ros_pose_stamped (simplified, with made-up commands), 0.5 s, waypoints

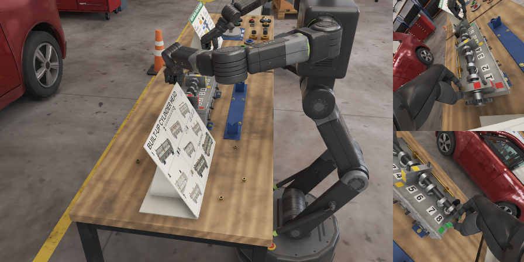R 451 -296 187, 0 0 -100, 96 29 0, 1, tips 14 35 124, 17 57 125, 6 45 63, -10 42 56, -22 42 51. L 516 93 186, 1 1 -100, -27 96 0, 1, tips 15 -36 124, 16 -58 125, 7 -45 63, -10 -42 56, -22 -42 51. Base. Camera 200 1379 860, 16 -82 -55, -98 -18 -1
right_pose: {position: {x: 0.4509, y: -0.2959, z: 0.1868}, orientation: {x: -0.597, y: -0.802, z: 0.000, w: 0.002}}
right_gripper: {position: 0.0013}
right_thumb: {thumb_x: 0.0140, thumb_y: 0.0350, thumb_z: 0.1240}
right_index: {index_x: 0.0166, index_y: 0.0574, index_z: 0.1249}
right_middle: {middle_x: 0.0064, middle_y: 0.0453, middle_z: 0.0630}
right_ring: {ring_x: -0.0100, ring_y: 0.0421, ring_z: 0.0560}
right_little: {little_x: -0.0220, little_y: 0.0418, little_z: 0.0506}
left_pose: {position: {x: 0.5164, y: 0.0929, z: 0.1861}, orientation: {x: -0.137, y: 0.991, z: 0.003, w: 0.006}}
left_gripper: {position: 0.0012}
left_thumb: {thumb_x: 0.0149, thumb_y: -0.0355, thumb_z: 0.1242}
left_index: {index_x: 0.0159, index_y: -0.0582, index_z: 0.1247}
left_middle: {middle_x: 0.0070, middle_y: -0.0452, middle_z: 0.0629}
left_ring: {ring_x: -0.0098, ring_y: -0.0423, ring_z: 0.0562}
left_little: {little_x: -0.0221, little_y: -0.0421, little_z: 0.0509}
base: {forward: 0.0000, left: 0.0000, turn_left: 0.000}

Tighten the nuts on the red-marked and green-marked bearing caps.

right_pose: {position: {x: 0.4514, y: -0.2968, z: 0.1871}, orientation: {x: -0.711, y: -0.703, z: -0.004, w: -0.001}}
right_gripper: {position: 0.0000}
right_thumb: {thumb_x: 0.0200, thumb_y: 0.0520, thumb_z: 0.1180}
right_index: {index_x: 0.0188, index_y: 0.0430, index_z: 0.1191}
right_middle: {middle_x: 0.0064, middle_y: 0.0449, middle_z: 0.0633}
right_ring: {ring_x: -0.0101, ring_y: 0.0427, ring_z: 0.0559}
right_little: {little_x: -0.0216, little_y: 0.0419, little_z: 0.0505}
left_pose: {position: {x: 0.5144, y: 0.0905, z: 0.1865}, orientation: {x: 0.077, y: 0.997, z: 0.001, w: -0.001}}
left_gripper: {position: 0.0000}
left_thumb: {thumb_x: 0.0171, thumb_y: -0.0523, thumb_z: 0.1184}
left_index: {index_x: 0.0183, index_y: -0.0451, index_z: 0.1199}
left_middle: {middle_x: 0.0069, middle_y: -0.0453, middle_z: 0.0629}
left_ring: {ring_x: -0.0099, ring_y: -0.0425, ring_z: 0.0561}
left_little: {little_x: -0.0216, little_y: -0.0416, little_z: 0.0511}
base: {forward: 0.0001, left: 0.0000, turn_left: 0.000}
